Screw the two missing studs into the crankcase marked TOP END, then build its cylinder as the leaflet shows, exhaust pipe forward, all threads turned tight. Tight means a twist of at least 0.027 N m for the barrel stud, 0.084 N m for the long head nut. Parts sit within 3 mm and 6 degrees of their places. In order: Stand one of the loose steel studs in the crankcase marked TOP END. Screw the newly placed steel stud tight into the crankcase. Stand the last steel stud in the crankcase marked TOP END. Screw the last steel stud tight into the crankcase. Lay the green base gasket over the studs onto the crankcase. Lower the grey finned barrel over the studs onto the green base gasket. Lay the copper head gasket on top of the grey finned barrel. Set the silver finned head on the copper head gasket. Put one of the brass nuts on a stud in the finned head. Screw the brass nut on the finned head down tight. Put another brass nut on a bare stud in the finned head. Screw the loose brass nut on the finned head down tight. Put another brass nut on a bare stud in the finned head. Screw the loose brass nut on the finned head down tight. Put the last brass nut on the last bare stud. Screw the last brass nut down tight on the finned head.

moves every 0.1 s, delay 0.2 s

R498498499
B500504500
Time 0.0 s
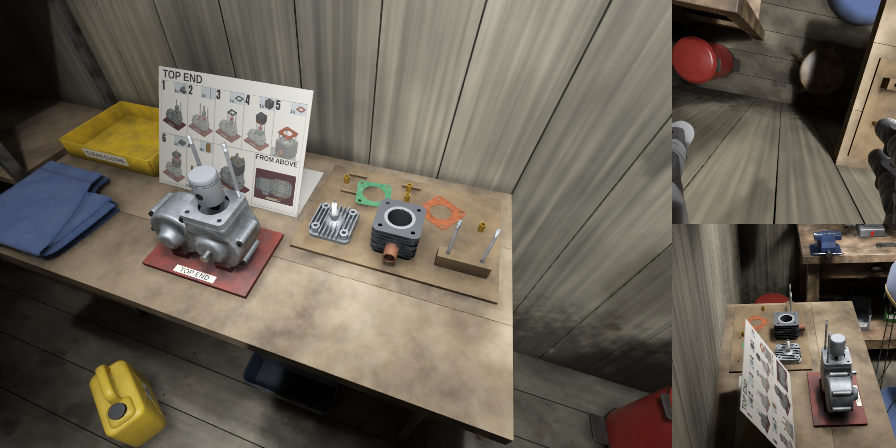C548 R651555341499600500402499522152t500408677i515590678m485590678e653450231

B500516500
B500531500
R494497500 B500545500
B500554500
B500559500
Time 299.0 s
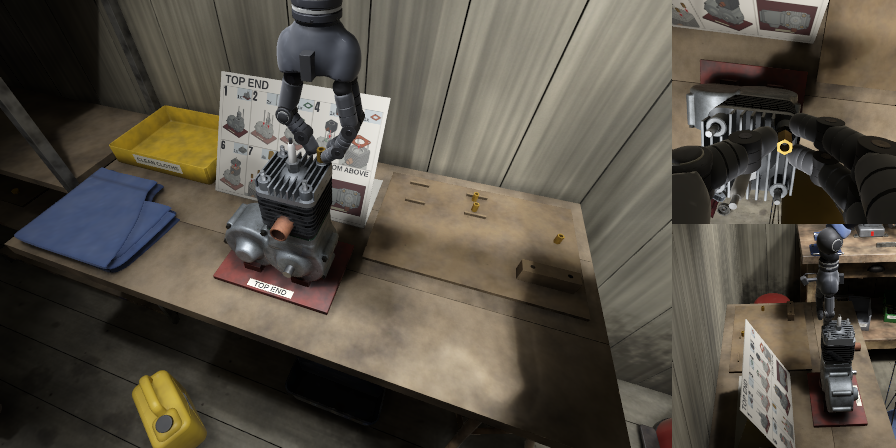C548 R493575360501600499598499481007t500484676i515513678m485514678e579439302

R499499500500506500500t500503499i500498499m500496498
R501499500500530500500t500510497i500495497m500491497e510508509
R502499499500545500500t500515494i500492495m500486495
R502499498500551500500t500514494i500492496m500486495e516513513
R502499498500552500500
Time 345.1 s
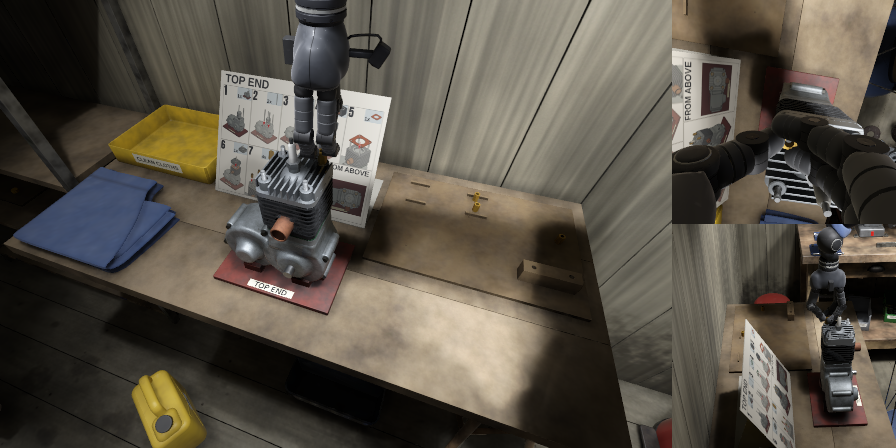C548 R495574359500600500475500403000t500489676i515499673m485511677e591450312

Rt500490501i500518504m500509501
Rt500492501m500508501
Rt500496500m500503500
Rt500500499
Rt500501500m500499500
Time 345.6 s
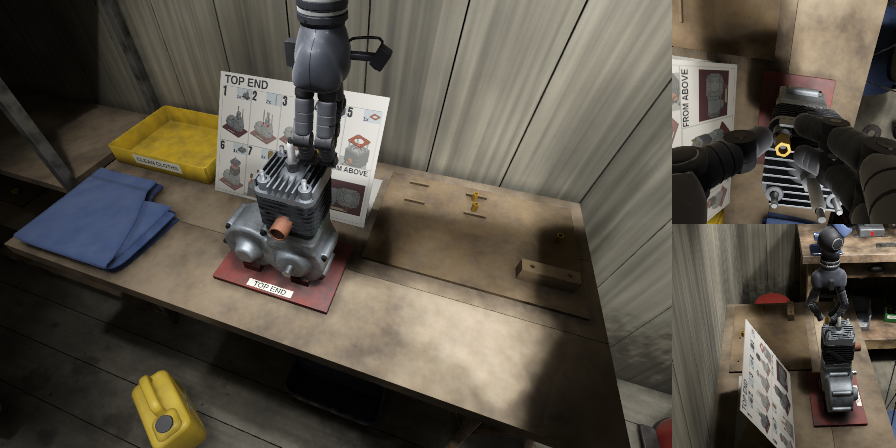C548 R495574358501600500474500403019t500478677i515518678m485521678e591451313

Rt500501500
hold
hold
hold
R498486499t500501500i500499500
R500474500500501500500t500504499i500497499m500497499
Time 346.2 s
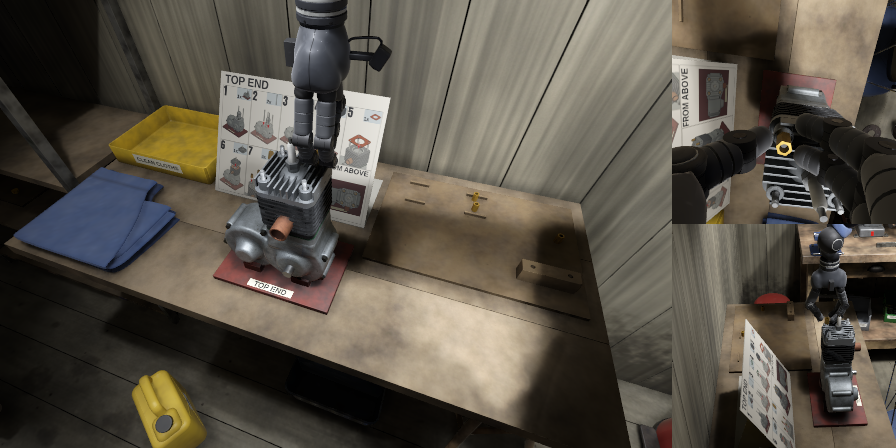C548 R495574358501600499474500403018t500478677i515519678m485520678e590451313

R508468503501505500500t500502500i500499500m500499500
R518474507500509500500t500505499i500496499m500496499e513492485
R533497514500513500500t500499501i500501501m500500501e522503494
R544522520500514500500e530516505
R551537523500515500500e535525511
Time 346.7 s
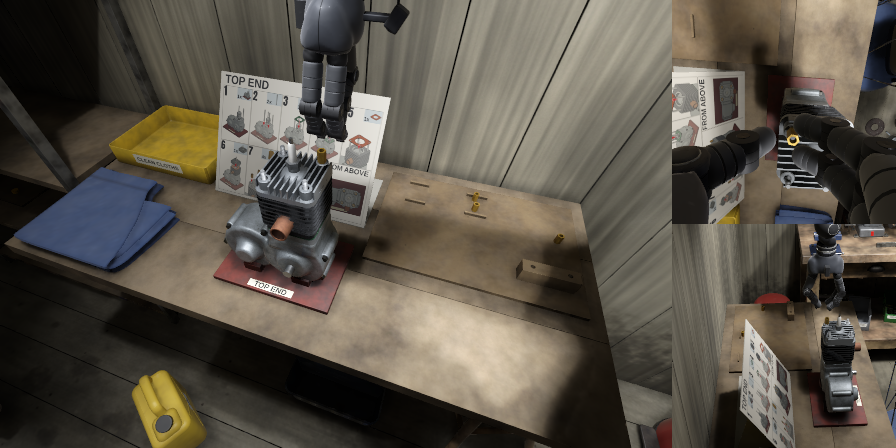C548 R500563361500600500466500406012t500482676i515517678m485518677e594447307

R551539522500515499500t500499500i500501500e534526511
R549537520500514499500e532526509
R548537519501514499500e531526508
R549538520501515499500e531527508
R549537520501515499500e529527507
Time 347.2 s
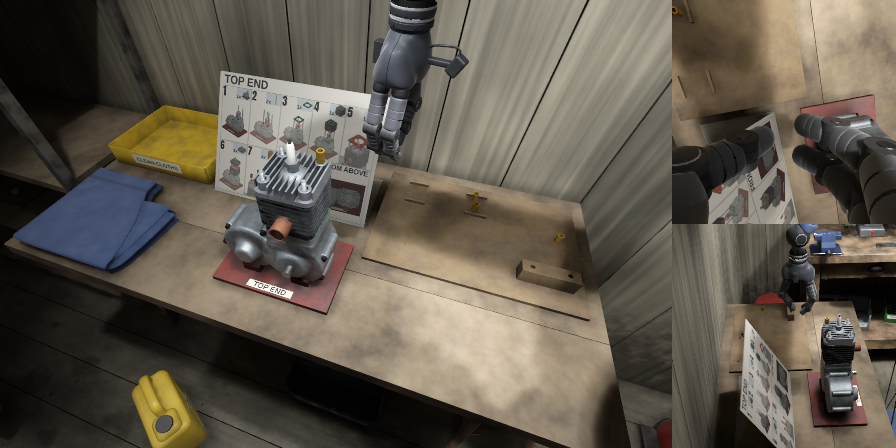C548 R526582372500600499442499418015t500480677i515518678m485519678e610457310

R550538521500514499500e528528506
R550538521500514499500e527529506
R549537521501514499500e526529505
R549537521501515499500e526530504
R549537520501515499500e524530504
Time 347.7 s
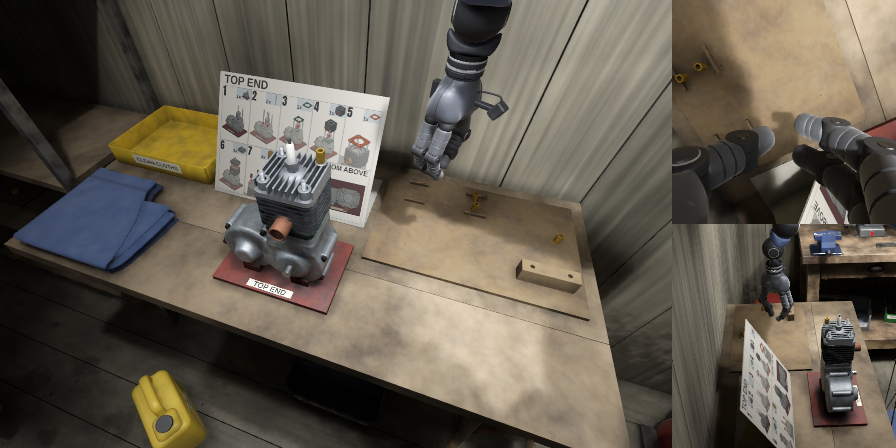C548 R553602384500600499423499436016t500480677i515518678m485519678e625472313

R548536521501514499500e524532504
R546534520501513499500e531545505
R542532517501512499500e535556505
R532528513501510499500e526546504
R522525508501508499500e513530504
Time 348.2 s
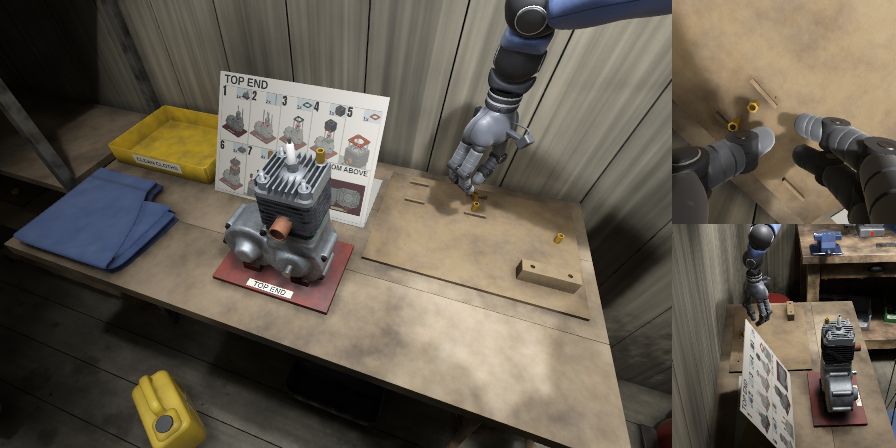C548 R578621395500600499410500457016t500480677i515518678m485519678e639489315

R509519504501505499500e504517505
R503514501
R499506500501501500500
hold
hold
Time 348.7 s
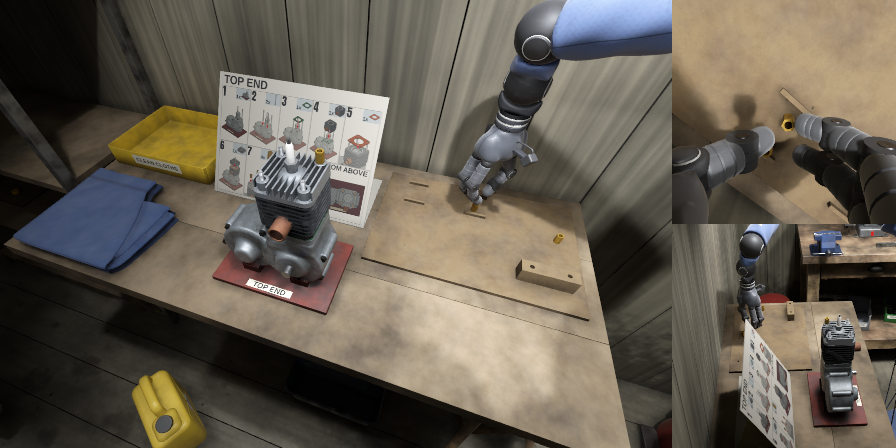C548 R586633398501600500406500467016t500480677i515518678m485519678e646503317

hold
hold
hold
R499497500
hold
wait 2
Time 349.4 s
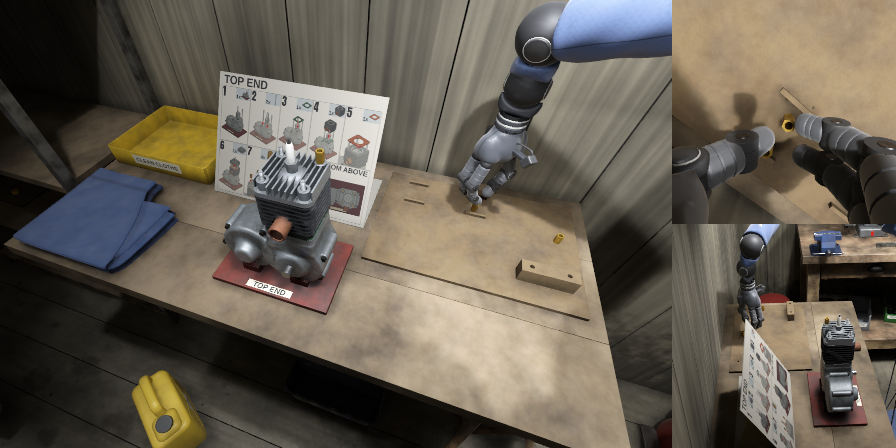C548 R586633398500600500406500467016t500480677i515518678m485519678e646504317

R496501500499498500500
R494504501499497500500
R495510501
R497515500
R499514499
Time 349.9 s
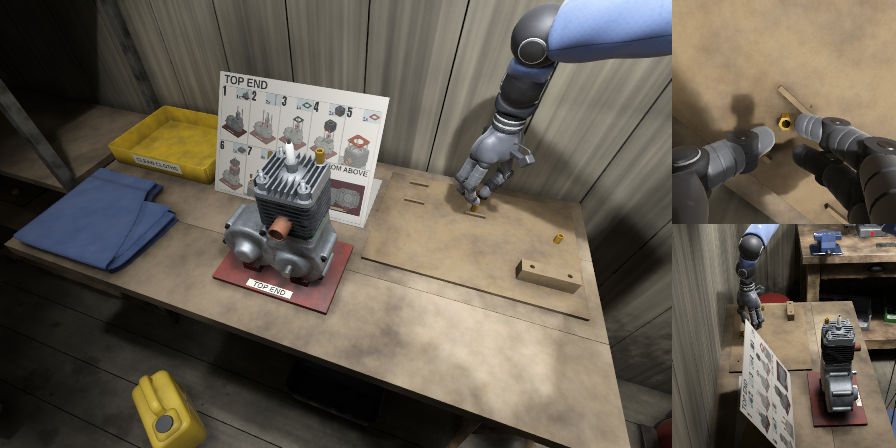C548 R585634399500600499406500465016t500480677i515518678m485519678e645504318

R499510499
R499505499
R498502499
R499502499t500504500i500497501m500495500
Rt500505500i500496501m500494500
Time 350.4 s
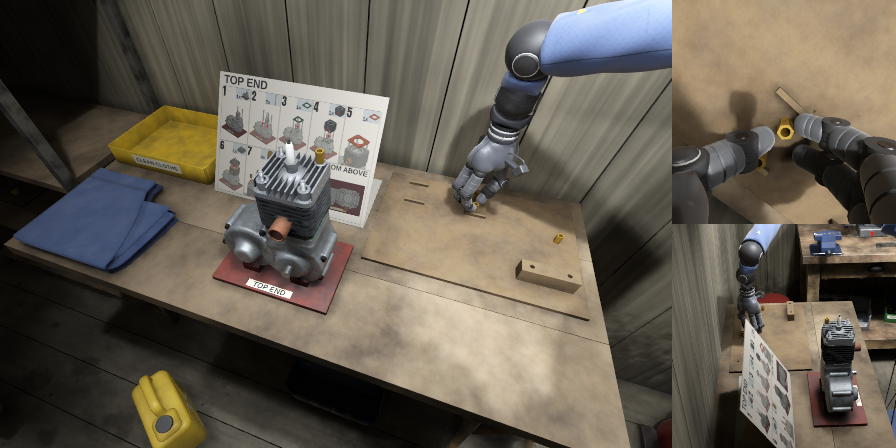C548 R585640399500600499406500465015t500480677i515518678m485519678e645508320

Rt500505500m500494500
Rt500505500i500495500m500494499
Rt500505500i500495500m500494500
R500502499501499499500t500501500i500499500m500494500
Rt500503498i500497499m500499499
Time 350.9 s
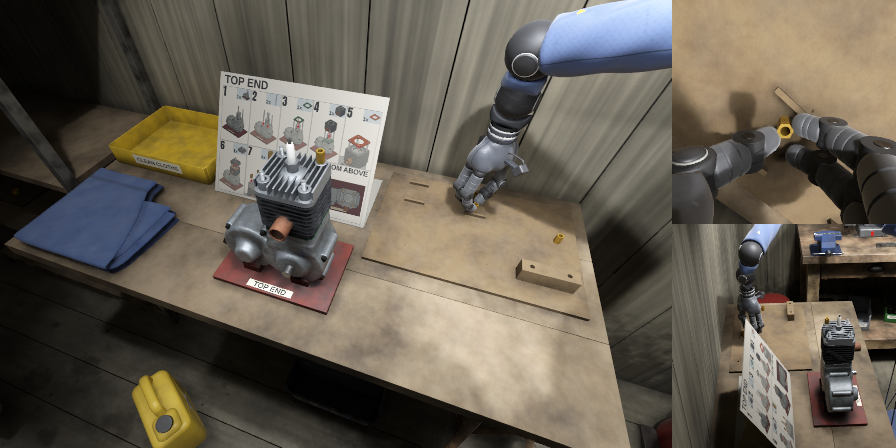C548 R584640399500600499406499465005t500486677i515516678m485512678e645508320

Rt500506497i500494498m500497498
Rt500511495i500490497m500495496
Ri500489497m500494497
Ri500490497
hold
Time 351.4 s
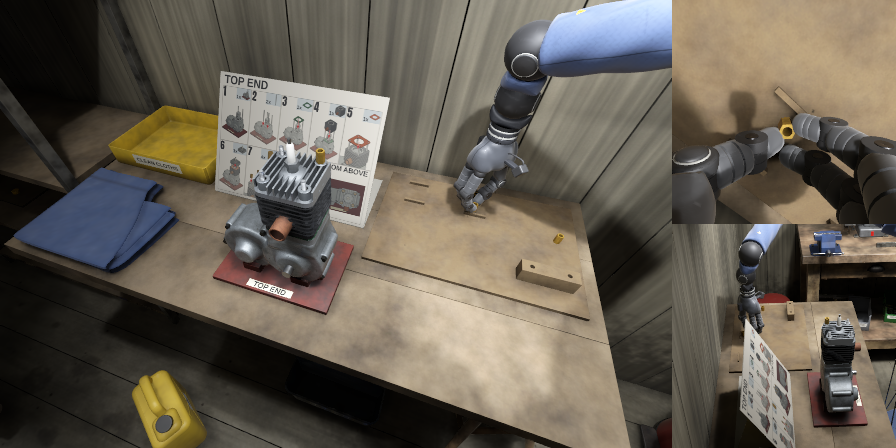C548 R584640399500600499407500464000t500489676i515516678m485506676e645508320

R500500499
R500498499
R500494499i500488497
R499488499
R499483499e499491497
R498482499i500487495e499491497
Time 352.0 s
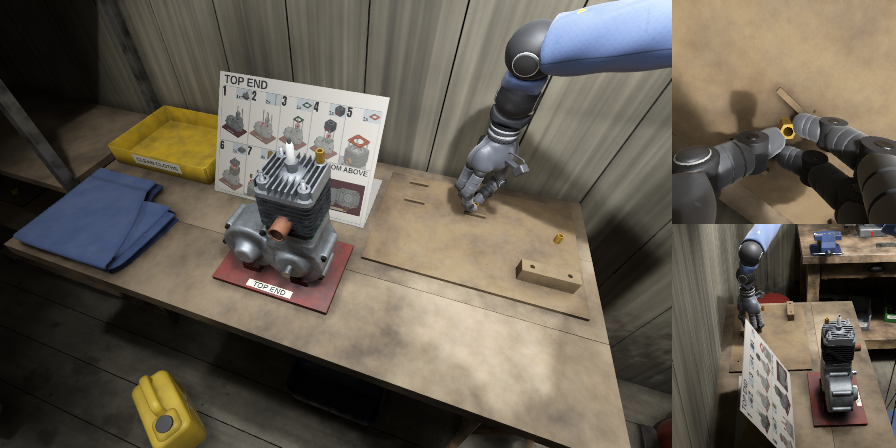C548 R585639399500600499407500464000t500489675i515516678m485504675e645508320

R498485499e499494498
R499489500e499496499
R500493500
hold
hold
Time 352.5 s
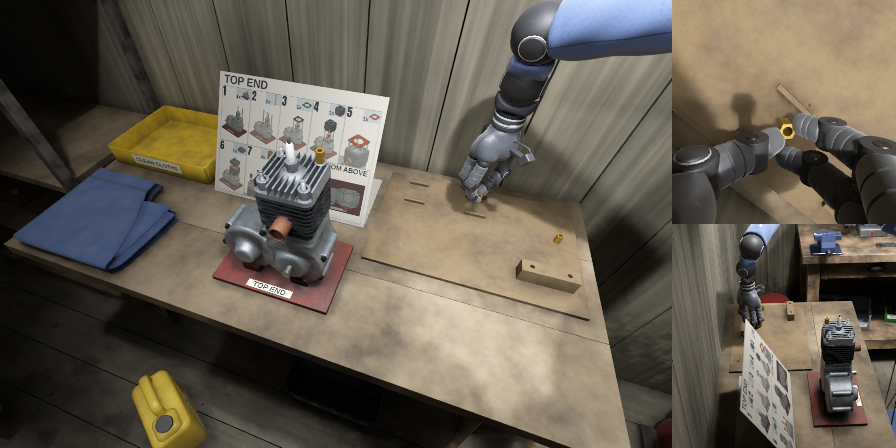C548 R585632399500600500407500464000t500489675i515516679m485504675e645503318

hold
hold
hold
R499499499
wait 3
R490492495500497500500
R480484491500492500500
R468473486500483500500
R460466481500476500500
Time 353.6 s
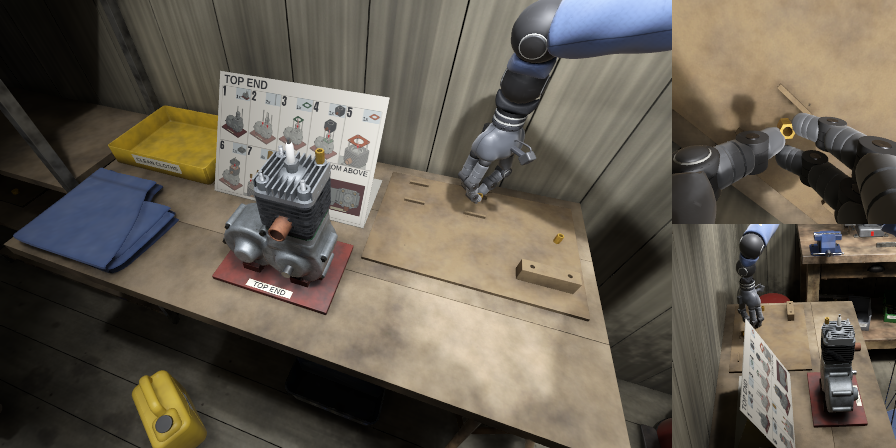C548 R584631398500600499407500463000t500489675i515516679m485504675e644502317

R454461479499472500500e481471500
R453461478499471500500e478470500
R452461478499470500500e477470500
R452461478499469501500t500507497i500486494e476470499
R451460478499470501500
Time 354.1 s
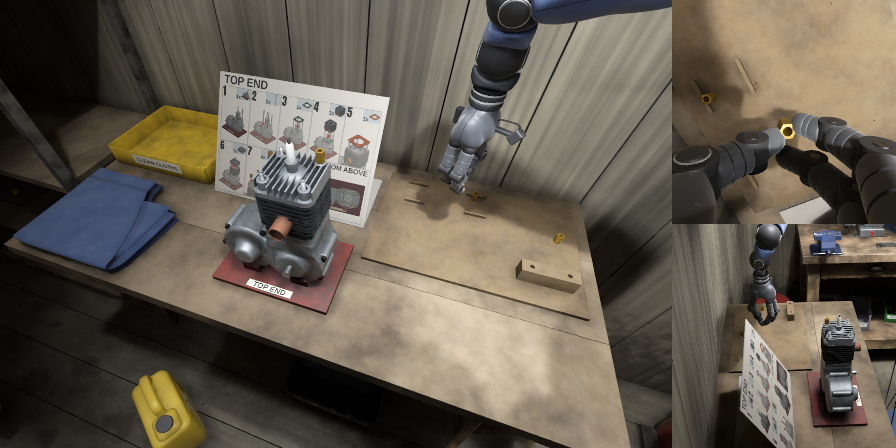C548 R564615389501600500430500429000t500489675i515516679m485504675e636489317

R452460477499470500500
R451459477499470500500
R451460477498469500500
R451460478499470500500e467470495
R451460478499470500500e466469493
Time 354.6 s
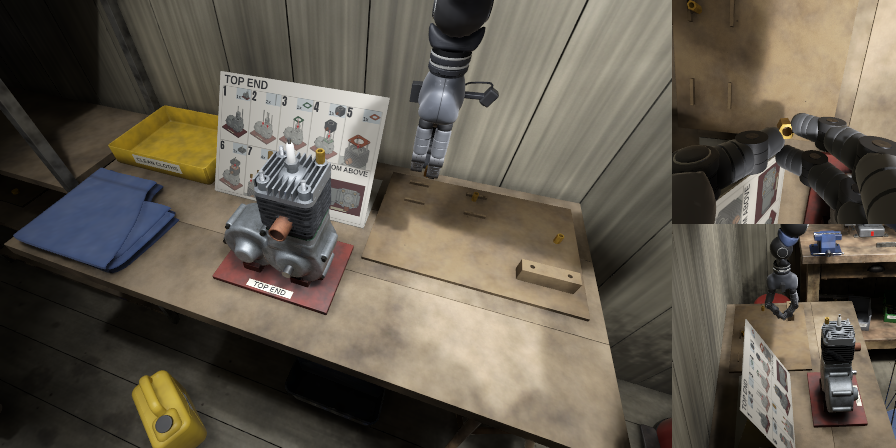C548 R540595377501600499478500403000t500489676i515515678m485503675e623472316

R452460477499470500500e466470492
R452461477499470500500e467472491
R452461478499470500500e466473489
R451460478499469500500e464474487
R451462477500470500500e464475486
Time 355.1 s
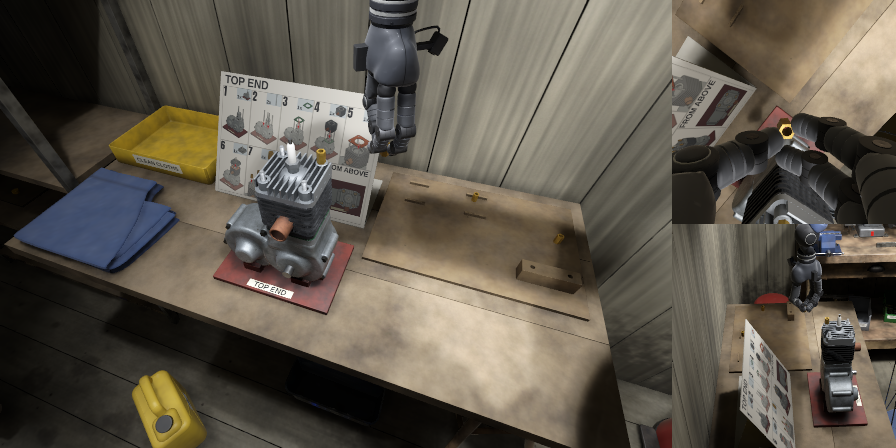C548 R516575366503600499532498405000t500489676i515515678m485503675e604456312

R450465476500470500500e464476486
R447470475500470500500e461478488
R446479475500470500500
R450497477500472500500
R458514480500475500500
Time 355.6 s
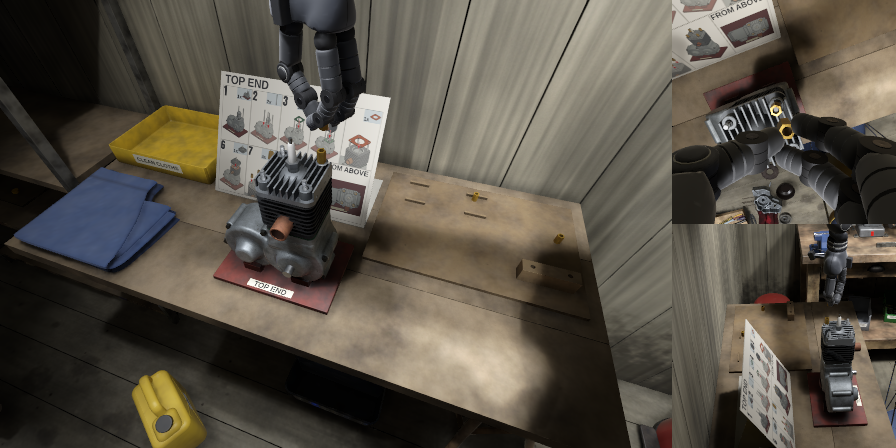C548 R490557354504600500577497436000t500489676i515515678m485503675e584441304

R469523485500480500500
R478524489500485500500
R488520494500491500500
R495514497500495501500
R498507499500498501500
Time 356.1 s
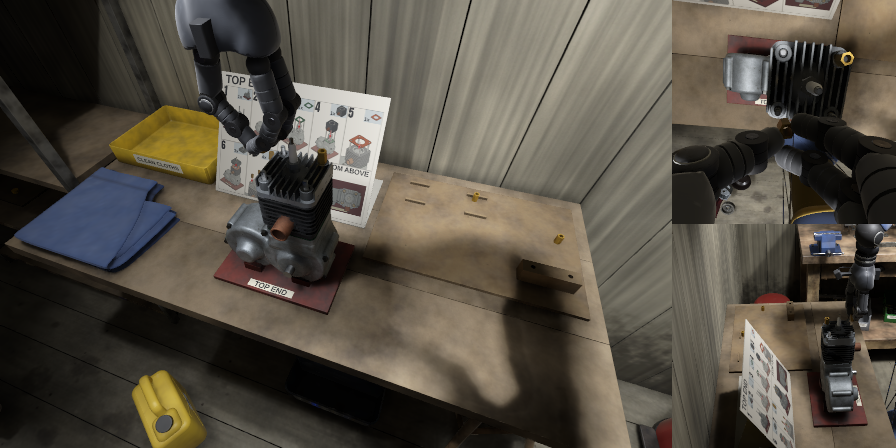C548 R471563345505600502596495473000t500489676i515515678m485503675e568440306

hold
hold
hold
R500502502499500501500
R502505504
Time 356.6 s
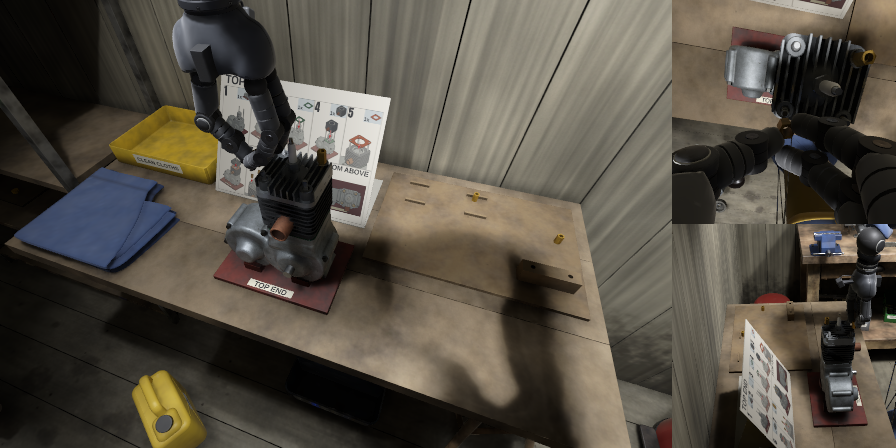C548 R470567345505600502597496477000t500489676i515515678m485503675e568442308

R502507504e502504504
R500506501
R498504499
R498502499
Rt500507498i500486494
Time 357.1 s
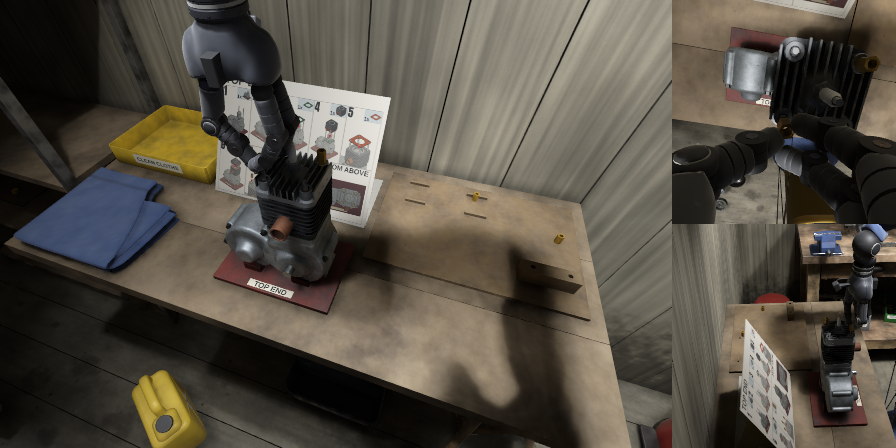C548 R471570346504600501597497477000t500489676i515515678m485503675e568443310

R499500499
hold
hold
hold
R498500500500499500500
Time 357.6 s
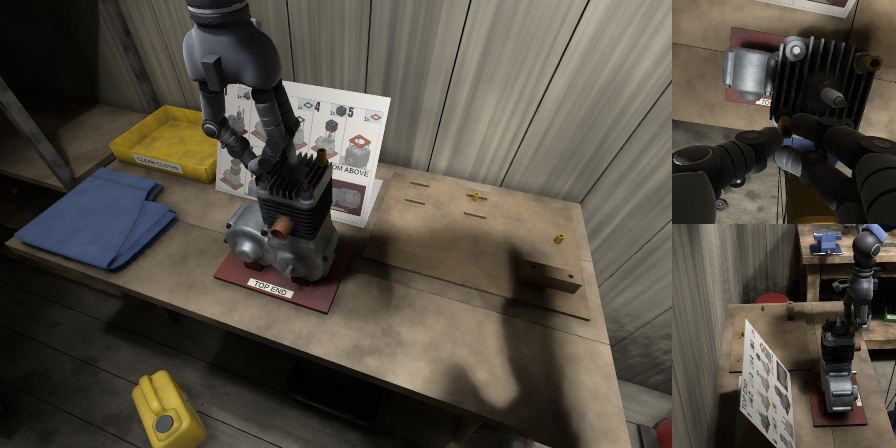C548 R471570346504600501597497477000t500488677i515514678m485503675e568444310

R498501500
R499503499
R499503499
R499503499
hold
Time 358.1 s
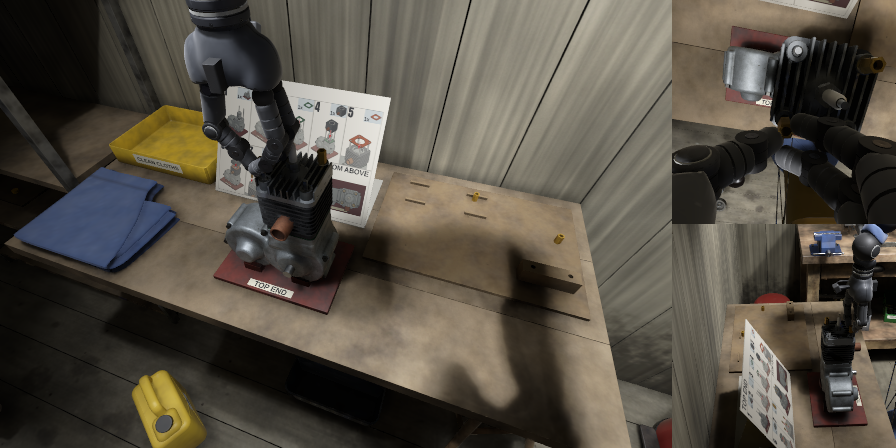C548 R471571346504600501598497478000t500488677i515514678m485503675e568444311

hold
hold
R499501499t500511496i500485494m500497499
R499504499t500512495i500484493m500496499
R499505499
R499503499500503500500t500512495i500483493m500496499
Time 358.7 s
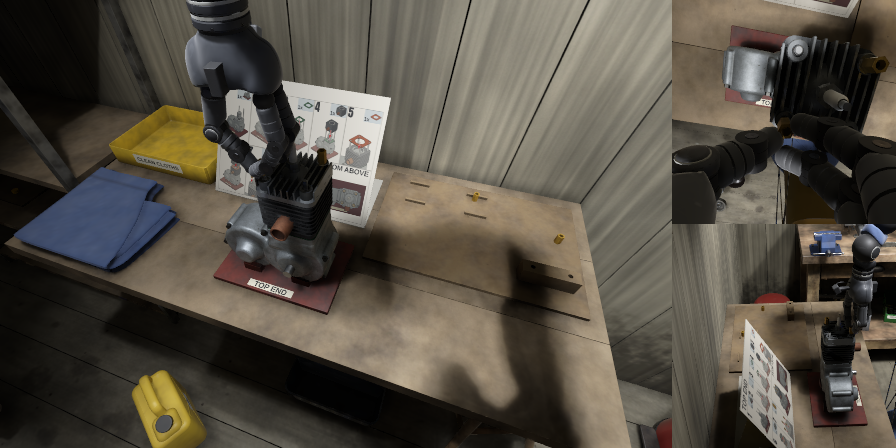C548 R471572346503600501598497478000t500488677i515514678m485503675e568445311

R499501500500517502500i500484493
R498501501499533504500
R498500502499544503500e513517516
R497500502499551501500
R497501502499553500500e503515515
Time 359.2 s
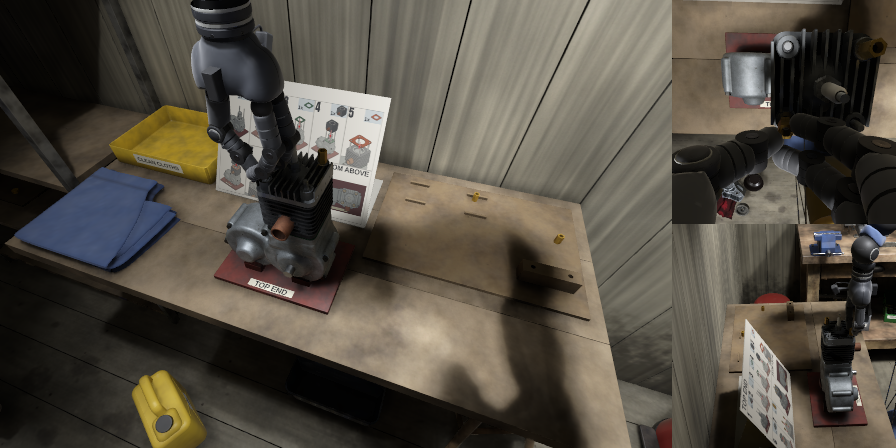C548 R470573346501600501590500457000t500488677i515514677m485501675e572449315

R498501503499553500500
R499501503499554499500
R499501502499554499500e503517514
R500501502500554499500
R501500502500554500500
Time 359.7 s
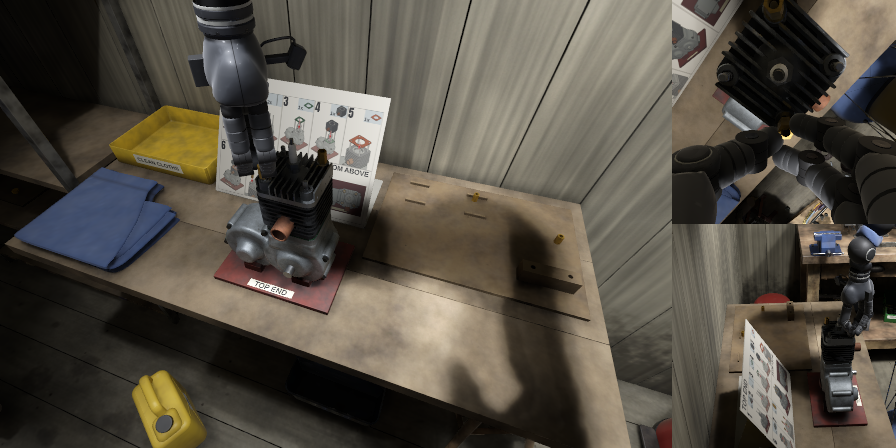C548 R469574348500600500520500402000t500488677i515514677m485501675e574456323

R501501501500550500500t500509496i500489496m500498499e505515512
R501501501499539500500t500503499i500497499m500499500
R500501499499526499500t500499500i500501500m500501500
R500501499500512499500t500498500i500502500m500503500
Rt500497500i500503500m500504500
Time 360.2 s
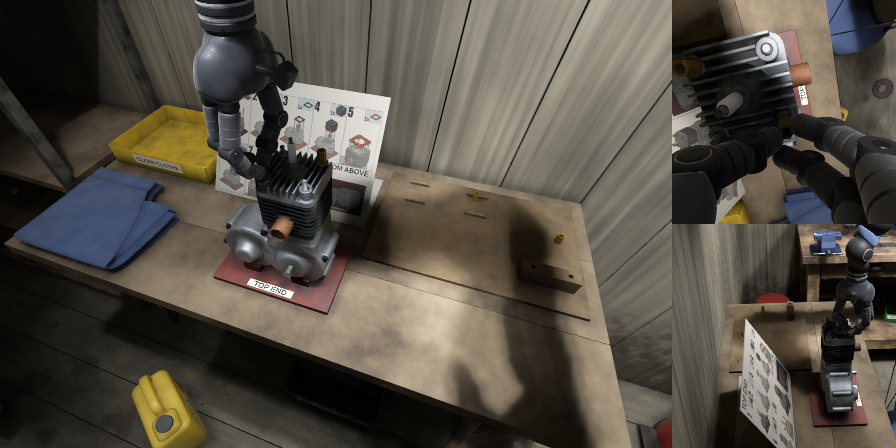C548 R470573349500600500438500422000t500488677i515514677m485501675e576463328

Rt500495500i500504500m500506501
Rt500492499i500508500m500513502
Ri500505500m500513502
Rt500497499i500501500m500511502
R498499499500494500500m500507501
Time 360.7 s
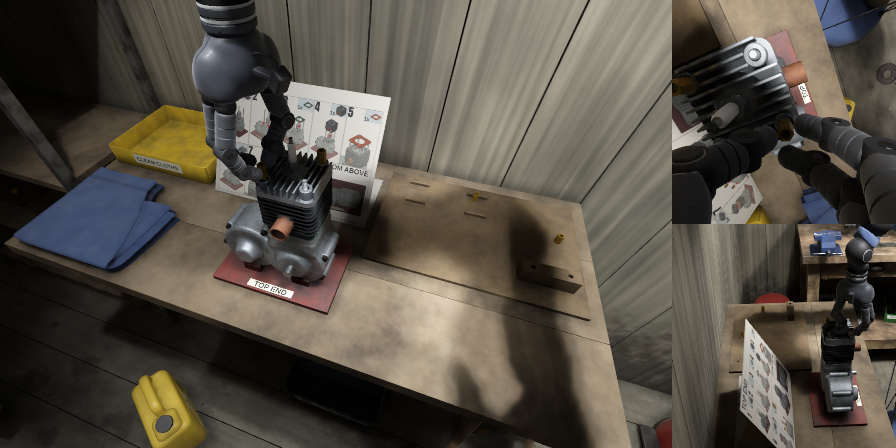C548 R470574349500600500430500429009t500482677i515519678m485507676e576464328

R498499498500479500500t500501500
R497499497500464500500m500502501e498490493
R497499496501454500500
R497498496501450500500
R498499496501448500500e497487489
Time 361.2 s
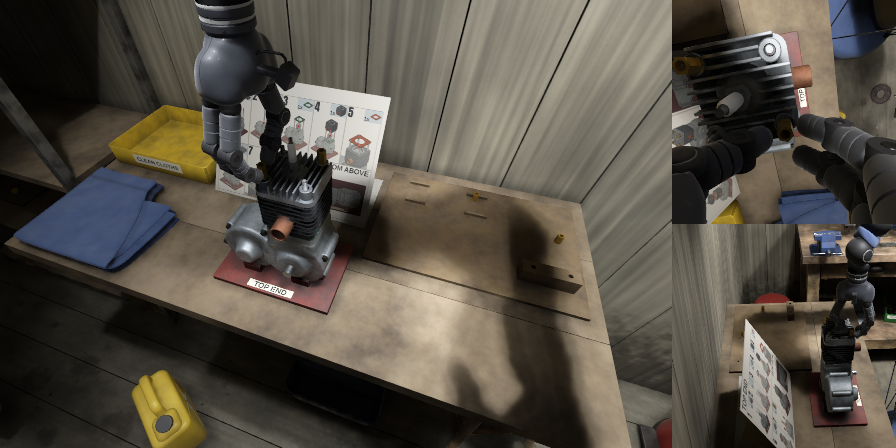C548 R470574349500600500452500412018t500479676i515520678m485519678e576462327

R499499497500447500500m500498500e497486488
R499499496500447500500t500504501i500496501m500494500
R500499496500447500500e498487488
R500499496501447501500t500504500i500496500m500494500e498486486
R501498497501447501500t500506500i500494500m500494500e498486486
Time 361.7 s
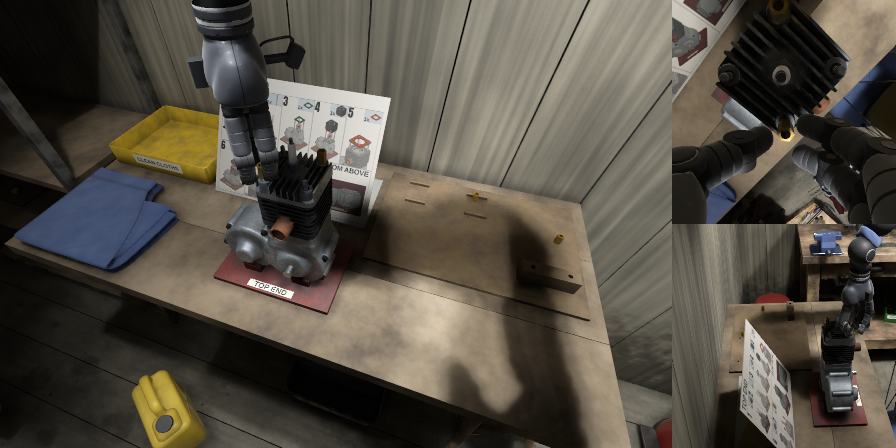C548 R470574347500600500541500409017t500479676i515520678m485518678e573454321

R501498497500453500500t500506500i500498500m500494500
R500499498500466500500i500499500m500494500
R499500499500488500500t500503498i500497498m500498498
R498500500500514500500t500507496i500491497m500495497
R497500501500535500500t500512493i500487494m500492495e504510510
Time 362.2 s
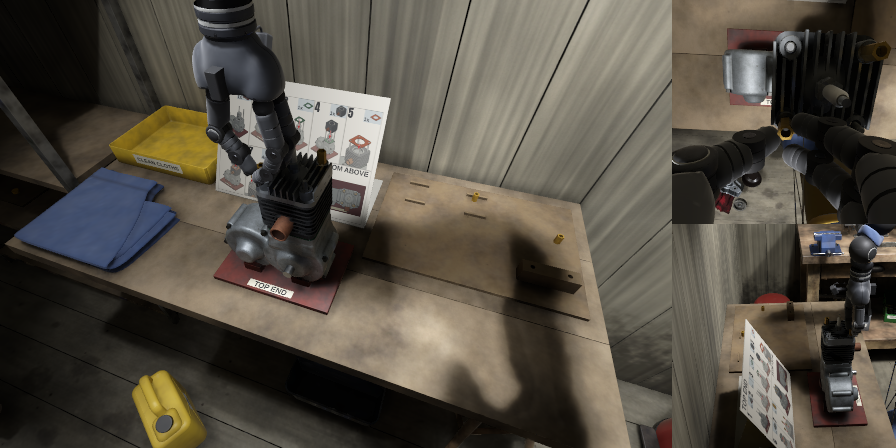C548 R470574346500600500595500470004t500486677i515516679m485509679e571448314

R497499502500547500500t500514493i500487495m500492496
R497499502500552500500t500513494i500486495m500493497
R498499502499553500500e504515514
R498499502499553500500m500497499
R499499502500552499500
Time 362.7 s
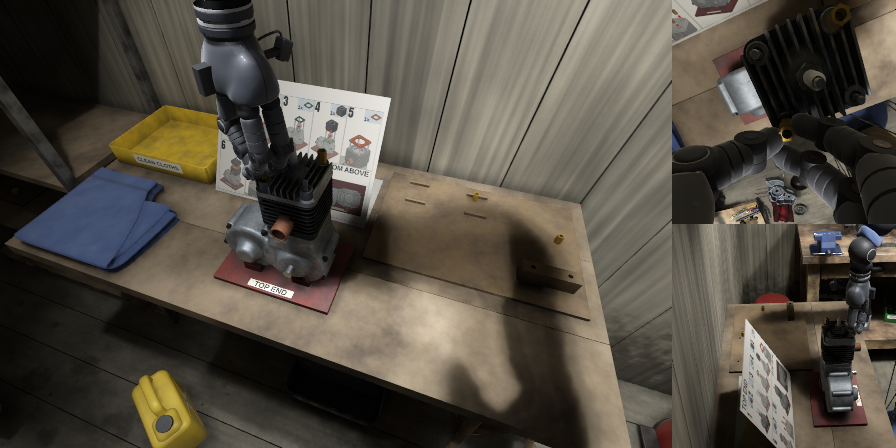C548 R470574347500600500564500423000t500488675i515515678m485502674e573453319

R499499502500552499500
R500499502499553499500e504514512
R501499501499553500500
R500499501500546500500t500506498i500493498m500499500
R500499500500533499500t500501500i500501500m500500501
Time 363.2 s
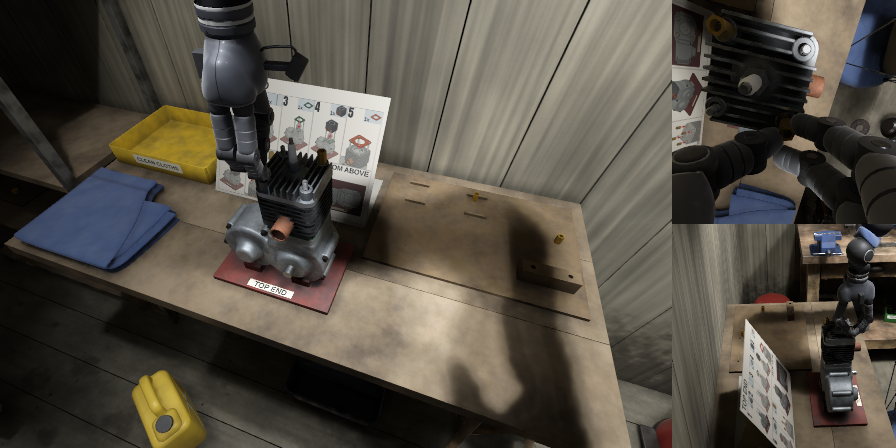C548 R470574349500600500474499403000t500488675i515515678m485501674e575460326

R499499499500510499500t500498500i500502500m500502500
R497499498500483500500t500497500i500503500m500503500e497495496
R497499497501462500500t500496499i500503499m500504499
R497499496501452500500t500494500i500505500m500511501
R497499495501449500500i500502500m500513502e496487489
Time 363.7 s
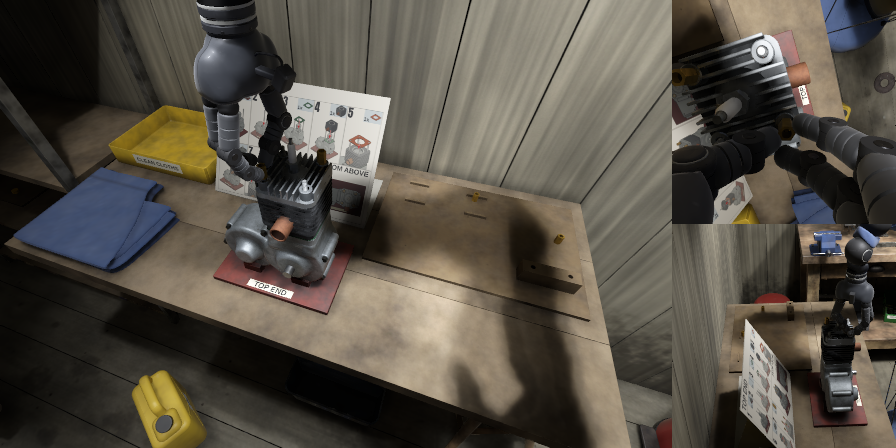C548 R470574349500600499441499419001t500486676i515517678m485503675e576463328

R498499496500448500500m500512503e496485488
R499499496500447500500t500502501i500496500m500502503e496486488
R499499496501448500500t500504501i500495500m500499502e497487488
R500499496501448501500i500495500e498487488
R500498496501447501500t500505500i500495500m500495500e498487487
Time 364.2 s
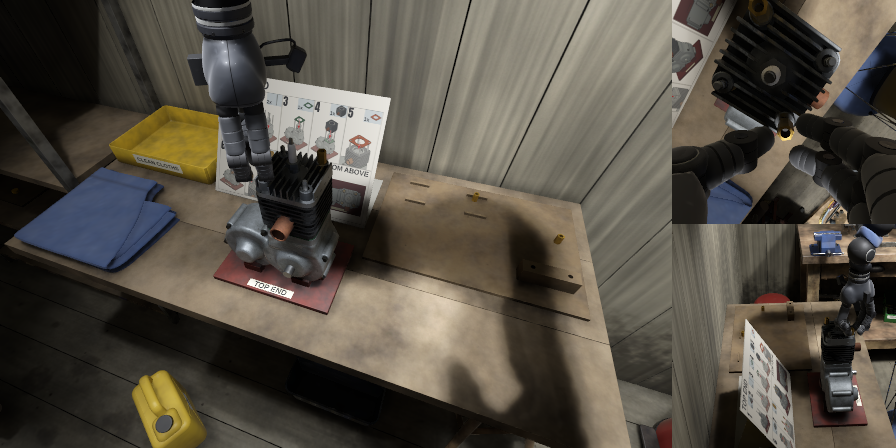C548 R469574348500600499528499404015t500480676i515519678m485516677e573455322

R501499497500447500500t500506500i500499500m500495500e497487487
R501499497500455500500t500506500m500495500
R500499498500469500500t500502499i500497499m500498500
R499499499500493500500t500506496i500492497m500496498
R498499501500520500500t500511494i500487495m500493496
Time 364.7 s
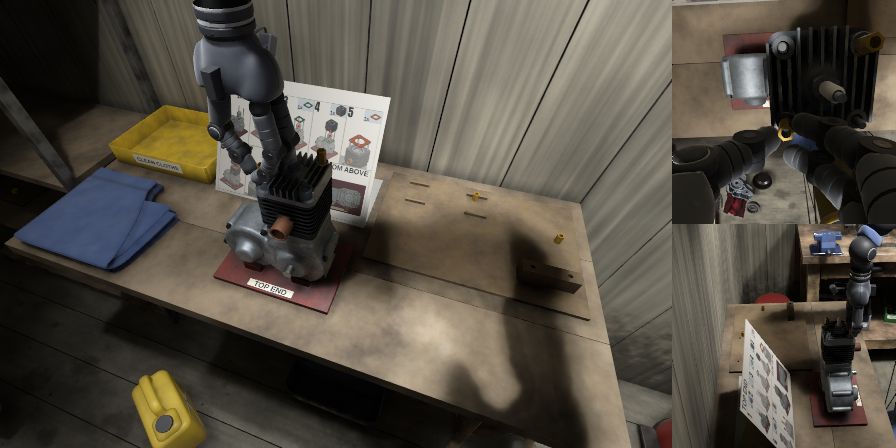C548 R470574346500600500593500463004t500486678i515517679m485510678e572448315

R497500501500539500500t500515493i500485494m500490495e504511512
R497499502500549500500
R498499502500552499500
R498499502500553499500i500485494e504516514
R499499502500553500500
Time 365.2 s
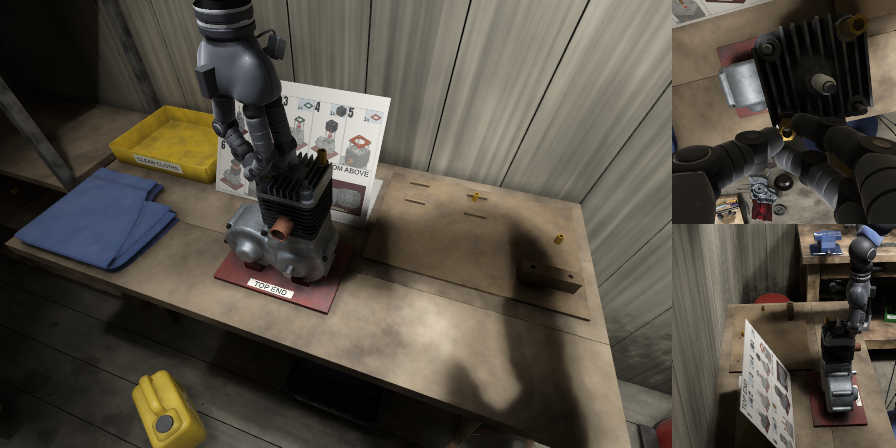C548 R470574347500600500575500434000t500489676i515515678m485502674e573451318

R499499502499553500500e505515513
R500499502499553500500
R500499501499553499500
R501500501500552499500t500512495i500487495e504515512
R501499500500543499500t500505498i500494498m500499500
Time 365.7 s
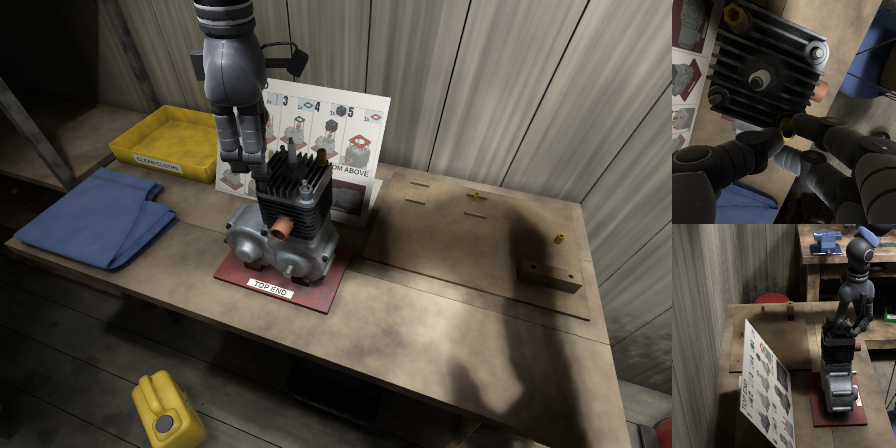C548 R469574349500600500488500401000t500489676i515515678m485502674e575459325

R500499499500530500500t500499500i500501500m500501500
R499500499500516500500t500498500i500502500m500502500
Rt500498500i500503500m500503500
Rt500497500i500504500m500505500
Rt500494500i500506500m500511502
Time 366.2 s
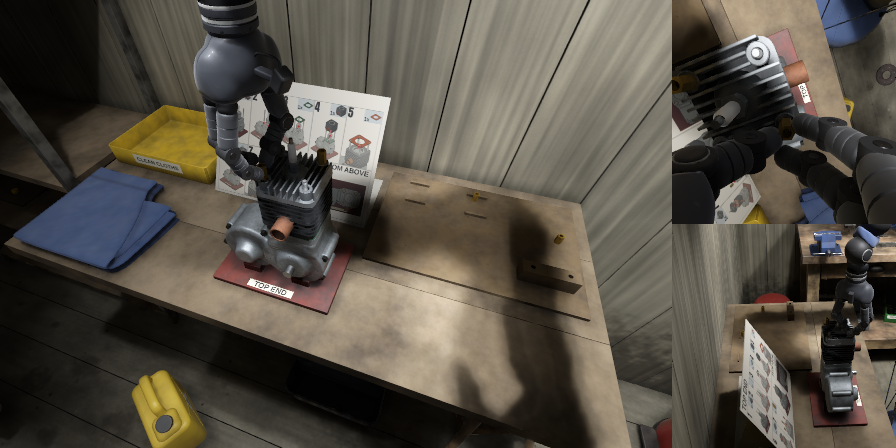C548 R470574350500600500430500429000t500487676i515516679m485503675e577464329

R499499499t500493500i500502500m500512503
R499499499500498500500m500511503
R498499499500484500500m500507502e498495496
R497499498500467500500m500504501
R497498496501456500500t500501500
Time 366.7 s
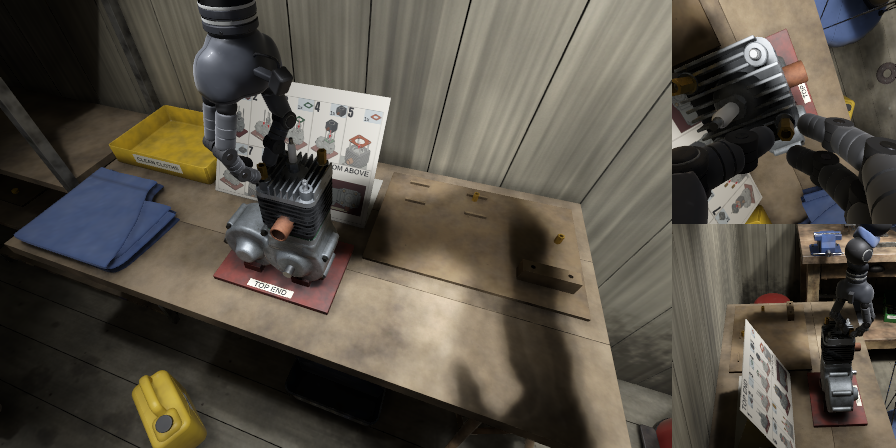C548 R470574349500600500430500428016t500479676i515521679m485515677e577464329

R497499496501451500500t500501500m500502500e495487490
R498499496501448500500e495485489
R498499496500447500500e495486488
R499499495500447500500t500505500i500494499m500496500e497487489
R500499496501448500500e497487488
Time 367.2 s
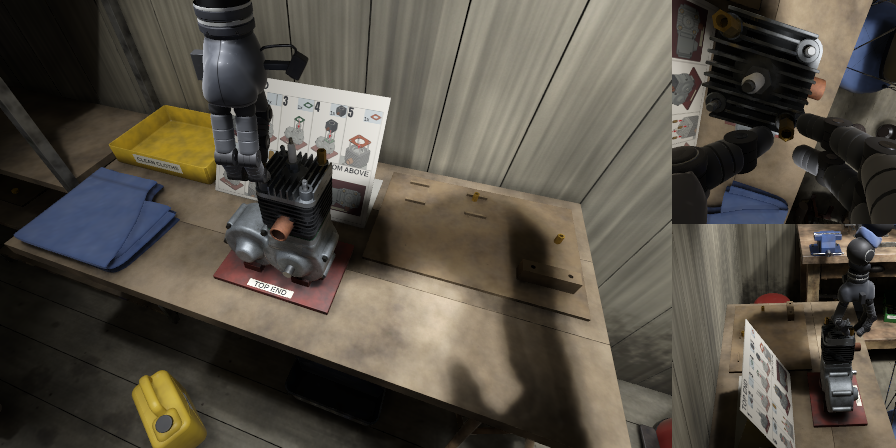C548 R469574348500600500499500400017t500479676i515520678m485519678e574458324

R500498496501447500500e497487488
R500499497501447500500t500505500i500495500m500496500e497487487
R500499497500450500500t500505500i500501500m500496500
R501499498500462500500t500499500m500496500
R500499498500479500500i500500499m500496500
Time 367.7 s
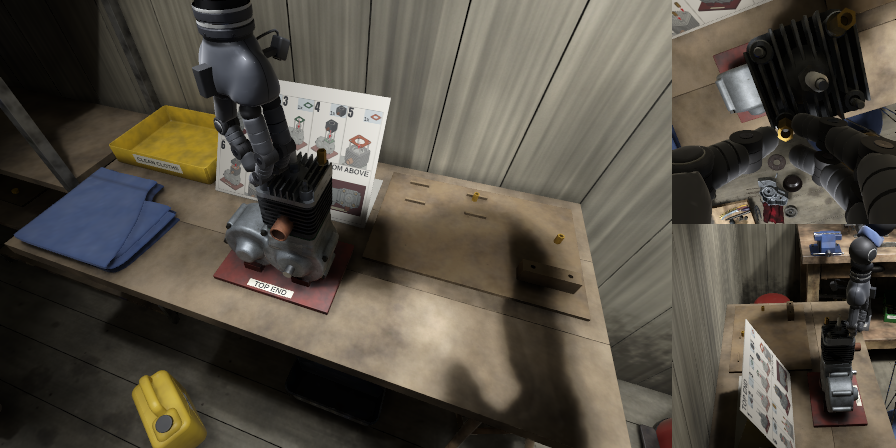C548 R470574347500600500581500442009t500484677i515516678m485515678e572450317

R499499500500507501500m500496501e503502502
R497499500500530500500m500496500
R497500501500545500500t500501500m500500499
R496500501499551500500t500508497i500495498m500496497
R497500502499553500500t500513495i500490497m500493496e504516515
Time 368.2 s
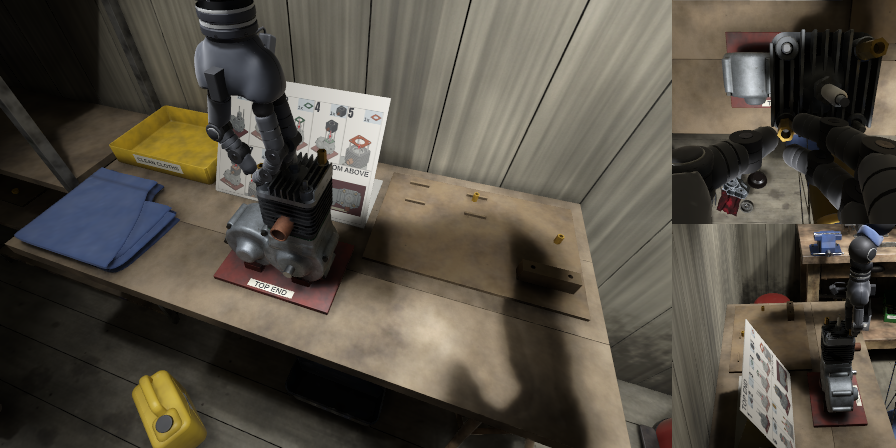C548 R470574347500600500589500455007t500483677i515517678m485510678e572449316

R497499502500553499500t500515493i500488496m500490496
R498499502500552499500
R499499502500553500500t500512495i500489496e505516513
R500499502499553500500
R500499502499553500500
